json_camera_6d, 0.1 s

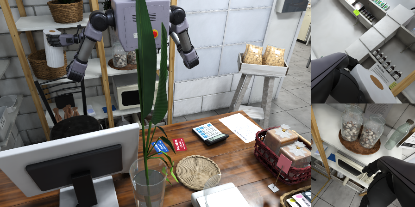R -17 -373 1761, -9 97 23, -30 -25 92, 96, tips 15 -12 123, 26 105 124, 5 106 125, -16 106 122, -40 102 103. L -684 -451 1535, -94 -20 29, 35 -42 84, 82, tips 15 8 124, 24 -89 126, 5 -90 125, -15 -90 121, -36 -85 109. Base. Camera 838, -1 -84 -54
{"right": {"position": [-0.017, -0.373, 1.761], "rotation": [-0.949, -0.011, -0.316, -0.304, -0.250, 0.919], "gripper": 0.096, "thumb": [0.015, -0.012, 0.123], "index": [0.026, 0.105, 0.124], "middle": [0.005, 0.106, 0.125], "ring": [-0.016, 0.106, 0.122], "little": [-0.040, 0.102, 0.103]}, "left": {"position": [-0.684, -0.451, 1.535], "rotation": [0.042, -0.885, -0.463, 0.348, -0.422, 0.837], "gripper": 0.082, "thumb": [0.015, 0.008, 0.124], "index": [0.024, -0.089, 0.126], "middle": [0.005, -0.090, 0.125], "ring": [-0.015, -0.090, 0.121], "little": [-0.036, -0.085, 0.109]}, "base": [0.000, 0.000, 0.000]}

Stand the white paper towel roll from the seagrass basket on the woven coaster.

{"right": {"position": [-0.016, -0.373, 1.761], "rotation": [-0.949, -0.010, -0.316, -0.304, -0.250, 0.919], "gripper": 0.096, "thumb": [0.015, -0.012, 0.123], "index": [0.026, 0.105, 0.124], "middle": [0.005, 0.106, 0.125], "ring": [-0.016, 0.106, 0.122], "little": [-0.040, 0.102, 0.103]}, "left": {"position": [-0.684, -0.451, 1.534], "rotation": [0.043, -0.884, -0.465, 0.348, -0.423, 0.837], "gripper": 0.068, "thumb": [0.015, 0.000, 0.126], "index": [0.024, -0.085, 0.125], "middle": [0.005, -0.087, 0.125], "ring": [-0.015, -0.088, 0.122], "little": [-0.036, -0.083, 0.109]}, "base": [-0.005, -0.005, 0.020]}
